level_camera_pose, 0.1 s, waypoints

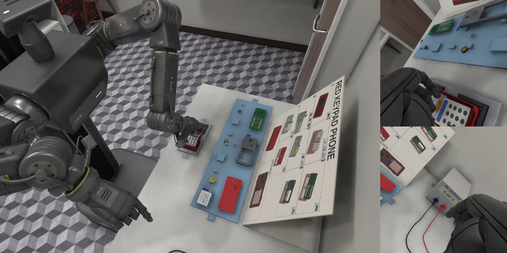R -170 521 187, 0 100 0, 93 0 -37, 61, tips 13 -11 103, 13 89 104, 5 37 63, -9 34 56, -18 33 50. L -46 735 523, -3 100 4, -80 0 -61, 27, tips 13 -12 90, 13 -67 91, 5 -37 63, -9 -34 55, -18 -33 50. Camera 760, -6 78 62, 100 7 0
R457630297500600500593500463061t500500500i500500500m500500500r500500500l500500500 L488684381497600504420500439027t500500500i500500500m500500500r500500500l500500500

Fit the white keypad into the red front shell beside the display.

L489684381498600504401499484028t500501501i500499500m500501500r501500500l501500500
